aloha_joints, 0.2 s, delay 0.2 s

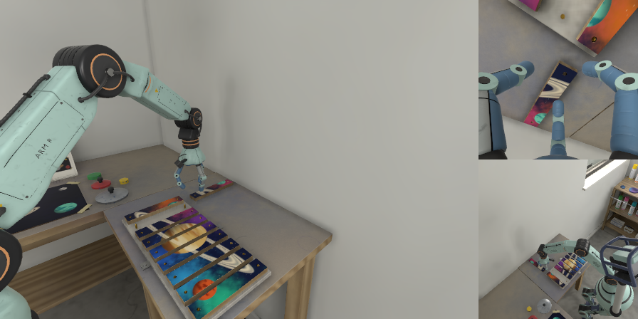R joints 1 31 81 -1 58 -66, 547 -12 73, -2 -2 -100, 40 92 -3, 69, tips 0 -43 147, 36 22 147, -37 21 146. Torso joints 200. Base. Camera -109 -495 485, 85 38 -37, 41 -91 -1
[0.012, 0.546, 1.412, -0.024, 1.020, -1.156, 0.48, 0.000, -0.043, 0.147, 0.036, 0.022, 0.147, -0.037, 0.021, 0.146, 0.200, 0.000, 0.000, 0.000]

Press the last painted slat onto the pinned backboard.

[0.016, 0.800, 0.977, -0.017, 1.186, -1.182, 0.48, 0.000, -0.042, 0.147, 0.036, 0.022, 0.147, -0.037, 0.021, 0.146, 0.200, 0.000, 0.000, 0.000]
